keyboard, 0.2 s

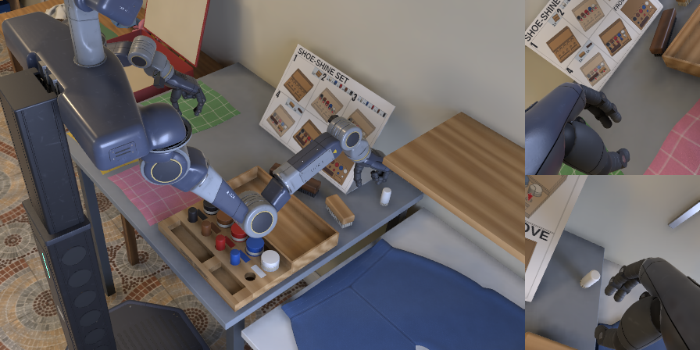R 338 1154 1251, -1 100 0, 93 1 37, 40, tips 15 20 124, 24 74 125, 6 74 125, -10 40 66, -22 39 60. L -180 1106 1484, 0 100 -1, -96 0 -27, 35, tips 15 -22 125, 24 -71 125, 6 -72 126, -10 -40 66, -22 -39 60. Base. Camera 1290, 3 67 74, 100 -4 0

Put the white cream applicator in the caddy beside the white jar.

R> d30 f5 w22 L> x1
